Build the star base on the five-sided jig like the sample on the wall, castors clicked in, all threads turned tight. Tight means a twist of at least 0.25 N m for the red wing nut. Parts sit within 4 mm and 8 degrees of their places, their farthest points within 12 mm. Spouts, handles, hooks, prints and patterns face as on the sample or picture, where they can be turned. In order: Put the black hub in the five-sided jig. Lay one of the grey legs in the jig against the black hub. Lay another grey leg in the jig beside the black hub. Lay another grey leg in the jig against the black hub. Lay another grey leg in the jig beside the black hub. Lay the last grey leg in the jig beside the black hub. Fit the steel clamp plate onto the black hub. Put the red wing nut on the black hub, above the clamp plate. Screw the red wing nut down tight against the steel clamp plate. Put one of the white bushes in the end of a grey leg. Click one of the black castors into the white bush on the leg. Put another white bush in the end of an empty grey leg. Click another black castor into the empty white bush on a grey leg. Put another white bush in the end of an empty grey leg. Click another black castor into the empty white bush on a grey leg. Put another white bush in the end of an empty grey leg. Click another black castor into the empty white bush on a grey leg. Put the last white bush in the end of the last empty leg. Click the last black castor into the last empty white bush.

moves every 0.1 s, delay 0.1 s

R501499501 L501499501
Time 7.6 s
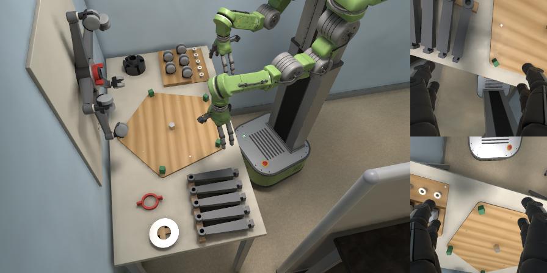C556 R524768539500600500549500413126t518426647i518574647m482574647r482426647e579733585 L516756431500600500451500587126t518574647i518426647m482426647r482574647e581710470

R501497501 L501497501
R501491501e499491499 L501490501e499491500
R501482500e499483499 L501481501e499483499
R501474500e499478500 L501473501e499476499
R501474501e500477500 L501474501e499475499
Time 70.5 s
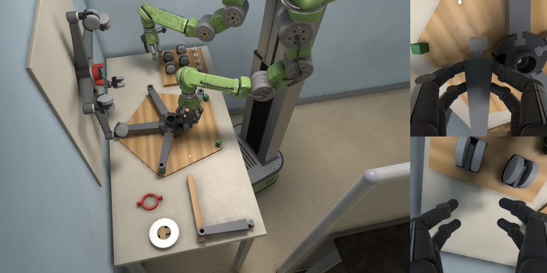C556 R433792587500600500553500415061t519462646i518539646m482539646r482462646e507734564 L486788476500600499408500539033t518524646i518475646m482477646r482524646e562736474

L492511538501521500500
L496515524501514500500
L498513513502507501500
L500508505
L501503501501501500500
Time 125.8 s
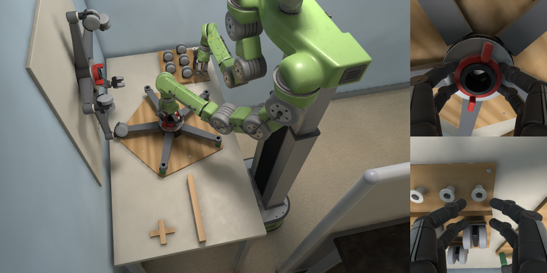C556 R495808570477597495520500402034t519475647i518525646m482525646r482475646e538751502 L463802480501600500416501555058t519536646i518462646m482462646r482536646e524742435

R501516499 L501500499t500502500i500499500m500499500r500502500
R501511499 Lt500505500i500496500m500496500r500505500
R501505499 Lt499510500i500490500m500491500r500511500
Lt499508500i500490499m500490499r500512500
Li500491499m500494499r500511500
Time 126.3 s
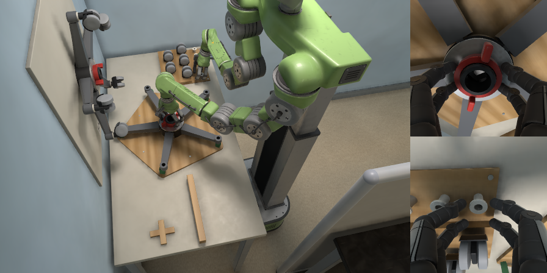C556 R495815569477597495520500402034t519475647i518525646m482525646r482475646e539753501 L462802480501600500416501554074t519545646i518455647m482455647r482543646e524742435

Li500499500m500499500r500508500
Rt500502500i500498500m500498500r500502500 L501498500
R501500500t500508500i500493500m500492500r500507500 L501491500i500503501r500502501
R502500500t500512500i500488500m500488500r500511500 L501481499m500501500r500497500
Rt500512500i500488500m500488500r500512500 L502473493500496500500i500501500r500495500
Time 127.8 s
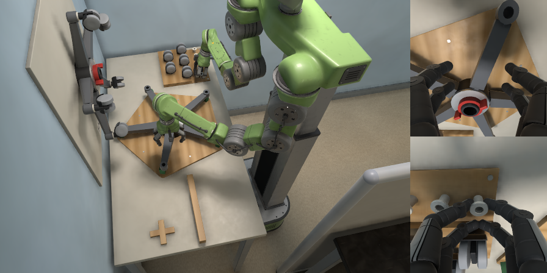C556 R495813570477597496520501402011t519487646i518514646m482506643r482494643e539752501 L465788437498600507405500468078t518547646i518453647m482453646r482547647e538751411

R498453497 L507497442501466501500
R485455490 L508497443501466501500
R469464481 L508497443501466501500
R458477472 L508497443501465502500
R454488468 L508497444501466502500
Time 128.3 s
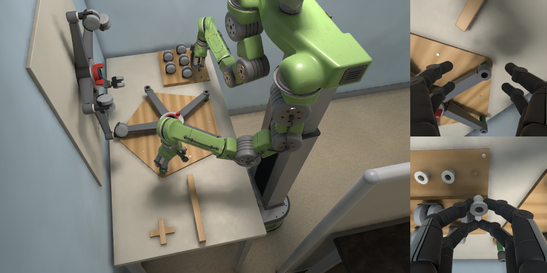C556 R487793564477597496520501402011t519487646i518514646m482506643r482494643e538748501 L469786408491599507441500420078t518547646i518453647m482453646r482547647e546754403

R453496465 L508496444500466502500
R454498464 L509496444500466502500
R455500462 L510496444500466502500
R457500460 L510496445499466502500
R460500457 L510496445499466502500
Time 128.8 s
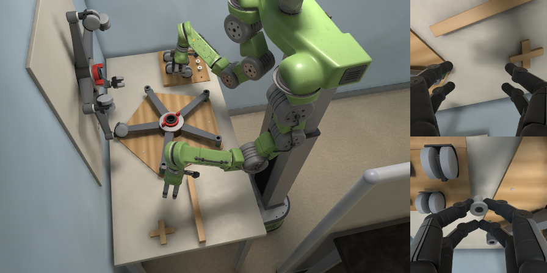C556 R465792548478597496520501402011t519487646i518514646m482506643r482494643e536749502 L472785382484599502491501400078t518547646i518453647m482453646r482547647e549756399

R462499455 L510496446499466502500
R465500452 L510497451499469502500
R468500451 L508497458498474502500
R472500449 L507498470498481501500
R475500447 L505498480499488501500
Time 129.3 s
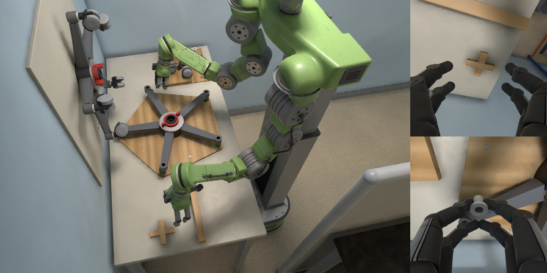C556 R446792525478597497520501402011t519487646i518514646m482506643r482494643e530751502 L476783356483598492545501411078t518547646i518453647m482453646r482547647e548757393

R480500445 L503499490499494500500
R484500443499500500500
R490500442
R493500442
R498500441e495498489
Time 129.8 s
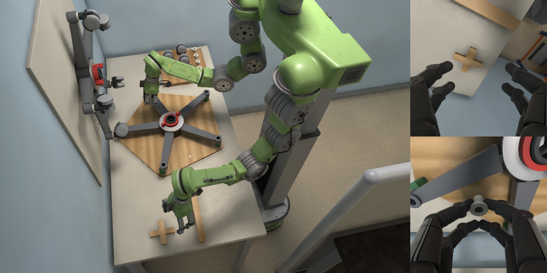C556 R435792494478597497520501402011t519487646i518514646m482506643r482494643e523752497 L477783351483598489556500417078t518547646i518453647m482453646r482547647e547757392

R502499441e495498488
R506499442e496499488
R510500442e496500487
R513500443
R516500443
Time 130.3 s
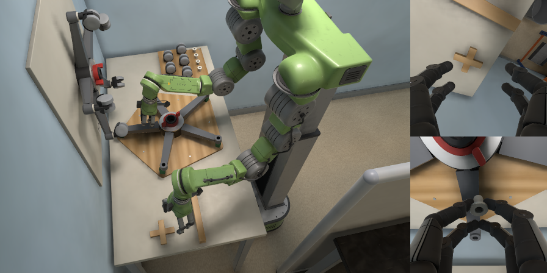C556 R438792463478597497520501402011t519487646i518514646m482506643r482494643e521751491 L477783351483598489555500417078t518547646i518453647m482453646r482547647e547757392

R518500444
R520500444
R521500445
R521501446
R520503451
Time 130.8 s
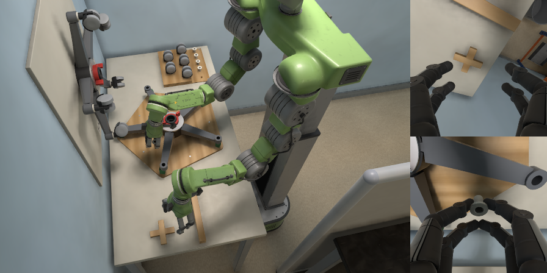C556 R447792434477597497520501402011t519487646i518514646m482506643r482494643e520750482 L477783351483598489555500417078t518547646i518453647m482453646r482547647e547757392

R519506458
R514506470
R510505481
R505502491
hold
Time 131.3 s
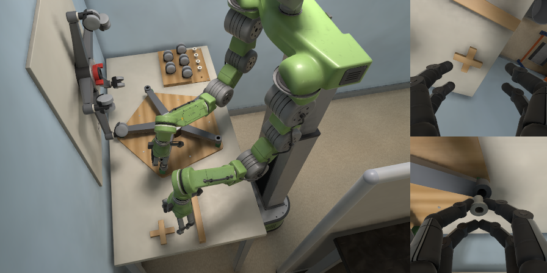C556 R454795418477597497520501402011t519487646i518514646m482506643r482494643e519750476 L477783350483598489555500417078t518547646i518453647m482453646r482547647e547757392

R501499501
hold
hold
hold
R500499502
L501499502
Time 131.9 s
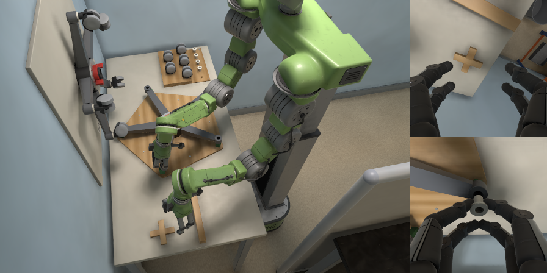C556 R454795417478597496520501402011t519487646i518514646m482506643r482494643e519750475 L477783350483598489555500417078t518547646i518453647m482453646r482547647e547757392

hold
hold
hold
R502502502497500501500 L500499501
R503503503495500503500
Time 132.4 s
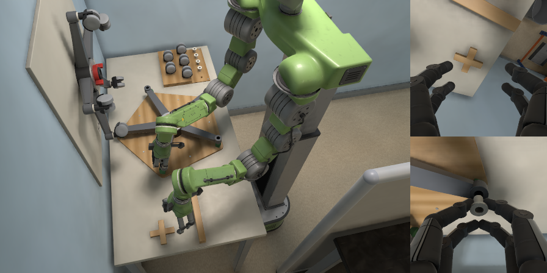C556 R454795417477597495520499402011t519487646i518514646m482506643r482494643e519750476 L477783351483598489555500417078t518547646i518453647m482453646r482547647e547757392

R503503503495500503500
R502502502
hold
hold
hold
L501499501
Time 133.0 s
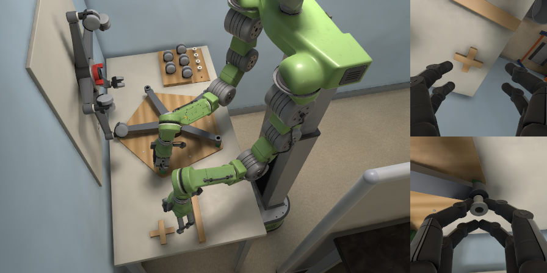C556 R455796418475596491520496402011t519487646i518514646m482506643r482494643e522752479 L477783351483598489555500417078t518547646i518453647m482453646r482547647e547757392

R501501501
R501503501
R501504501
R500503501
hold
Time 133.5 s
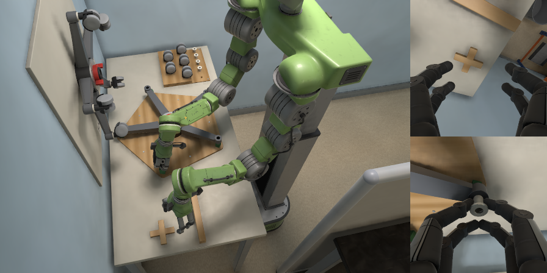C556 R455797418475596491520496402011t519487646i518514646m482506643r482494643e522752479 L478783351483598489555500417078t518547646i518453647m482453646r482547647e547757392

hold
hold
R501498501
R501496501499500501500
R501496501498500505500
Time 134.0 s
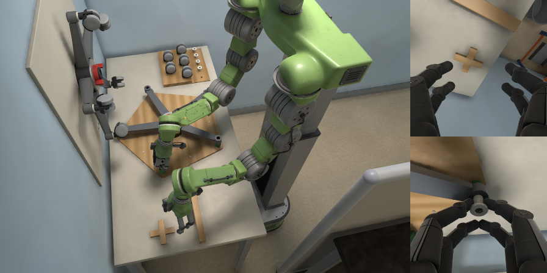C556 R455797418475596491520496402011t519487646i518514646m482506643r482494643e522752479 L477783351483598489555500417078t518547646i518453647m482453646r482547647e547757392

R502497501497500508500
R502498501498500507500
R502498501
hold
hold
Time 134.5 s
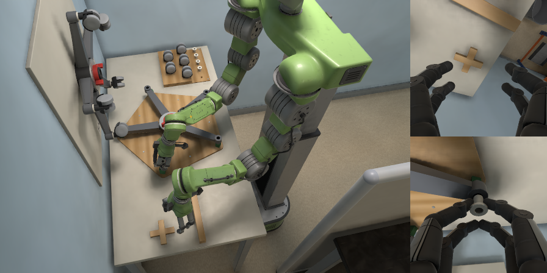C556 R455796418467593488520495402011t519487647i518514646m482506643r482494643e525754482 L478783351483598489555500417078t518547646i518453647m482453646r482547647e547757392

hold
hold
R501500501
R501501502
hold
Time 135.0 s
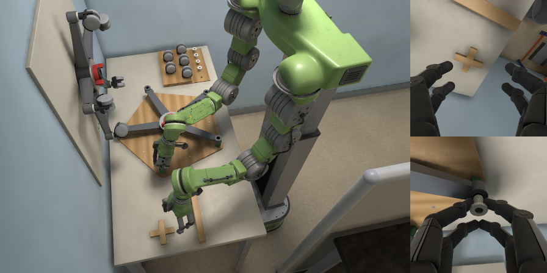C556 R455796417467594488520495402011t519487647i518514646m482506643r482494643e525754482 L477783351483598489555500417078t518547646i518453647m482453646r482547647e547757392

hold
hold
R501499500501500499500
R501498500502500499500
hold
R500498500501500500500
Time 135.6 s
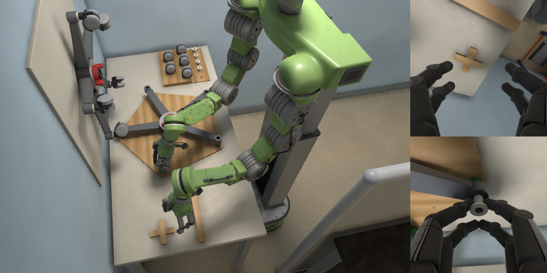C556 R455796418468594490520496402011t519487647i518514646m482506643r482494643e524754481 L477783351483598489555500417078t518547646i518453647m482453646r482547647e547757392

hold
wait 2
R501500501
R501501502
R501503502
R501505501
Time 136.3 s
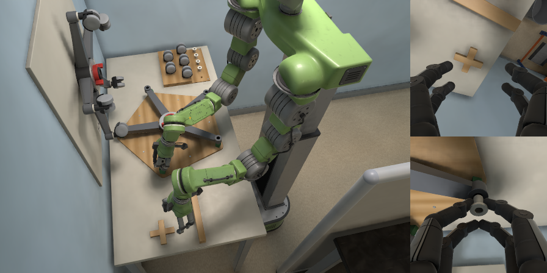C556 R455796417468594490520497402011t519487647i518514646m482506643r482494643e524754481 L477783351483598489555500417078t518547646i518453647m482453646r482547647e547757392

hold
hold
hold
R501499501
R501496501
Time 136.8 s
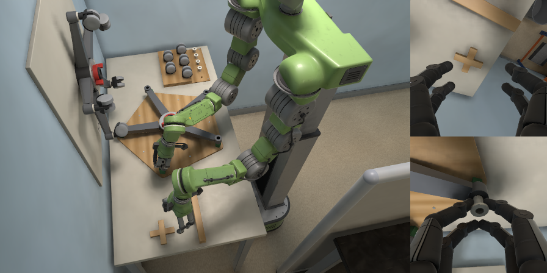C556 R455797417468594490520497402010t518487646i518514646m482506643r482494643e524754481 L478783351483598489555500417078t518547646i518453647m482453646r482547647e547757392

R501497502497500498500
R500499502494500497500t500507497i500492498m500499500r500501500
R500500502495500498500t500504498i500496499m500502501r500498501
R501499501497500499500r500498501
Ri500494498
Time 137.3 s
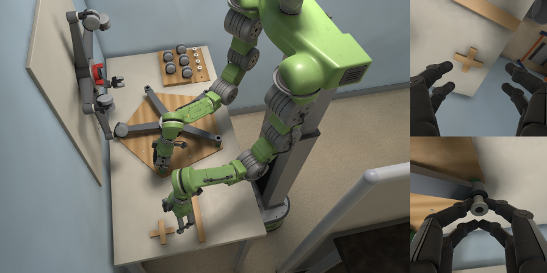C556 R455797418470594485520491402011t519487646i518515647m482507644r482493644e524754482 L477783351483598489555500417078t518547646i518453647m482453646r482547647e547757392

hold
hold
hold
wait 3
R500498500501500499500
R500498500502500498500
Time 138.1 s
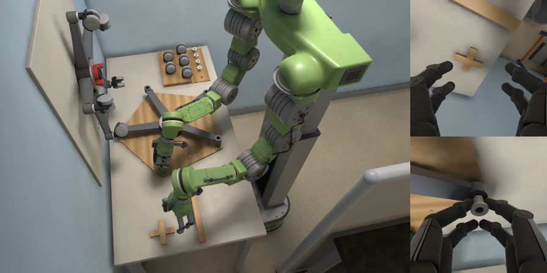C556 R455797418471594485520490402012t519487646i518515647m482508644r482492644e525754482 L477783351483598489555500417078t518547646i518453647m482453646r482547647e547757392

R500498501502500498500
hold
R501500501501500500500
hold
hold
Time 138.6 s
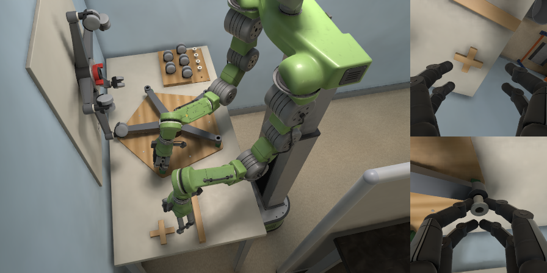C556 R455796418473595487520493402012t519487646i518515647m482508644r482492644e523753481 L477783351483598489555500417078t518547646i518453647m482453646r482547647e547757392

R500499501
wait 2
R501501501
R501503501
R501505501
hold
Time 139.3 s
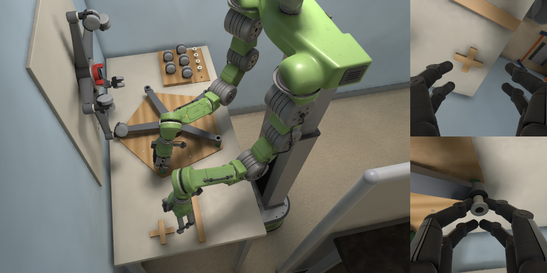C556 R455797418473595487520493402012t519487646i518515647m482508644r482492644e523753481 L477783351483598489555500417078t518547646i518453647m482453646r482547647e547757392

hold
Ri500492498m500499500r500501500
Ri500492497m500498499r500502499
R501502501t500502500i500497499m500499500r500501500
Rt500499500i500501500m500501500r500499500
R501502501m500502500r500498500
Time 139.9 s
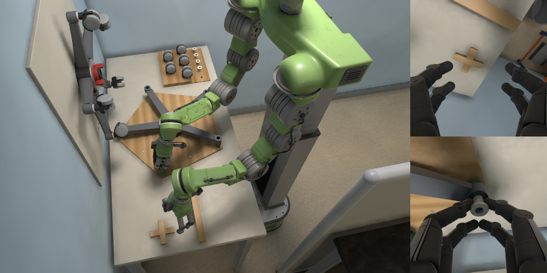C556 R454797418473595487520493402012t518487646i518515647m482507644r482492644e523753481 L477783351483598489555500417078t518547646i518453647m482453646r482547647e547757392

Rt500498500i500502500m500503500r500497500
R501501501t500496500i500502499m500504500r500497500
R501500501t500494501i500504500m500506501r500494501
R501493501t500486501i500509500m500513502r500487502
R501484502t500478501i500514500m500518502r500482502
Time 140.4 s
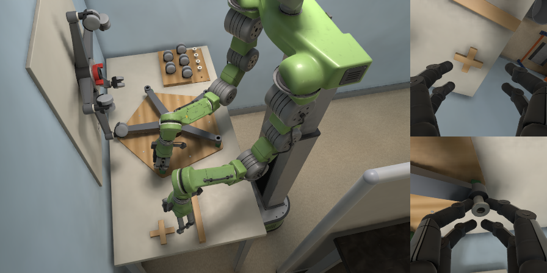C556 R454798418473595487520493402017t518485645i518518646m482512644r482488644e523753481 L477783351483598489555500417078t518547646i518453647m482453646r482547647e547757392

R495477510t500481501i500517500m500521502r500479502
R489477522i500513500m500517501r500483501
R483483535t500496500
R478491545501500499500
R477497552
